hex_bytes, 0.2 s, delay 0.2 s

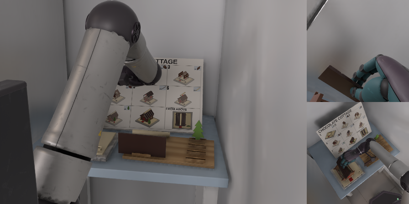R -229 245 925, -65 75 12, -72 -66 21, 3, tips 15 37 125, 24 55 126, 7 55 126, -10 43 56, -22 41 51. Base. Camera 430, 1 28 96, 100 -2 0

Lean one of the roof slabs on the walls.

7FA7E084E7F38047E0FFF800800800800800800800800800800800800800800800800800800
